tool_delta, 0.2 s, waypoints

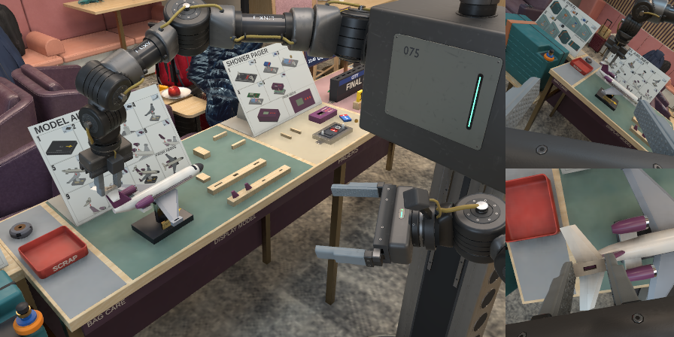R -365 589 911, -18 97 18, 66 -2 75, 35. L 109 441 566, -91 19 38, 31 -30 90, 110. Base. Camera 787, -2 52 86, 100 3 0

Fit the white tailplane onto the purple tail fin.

R499500503500500500515 L500500500 B500500500
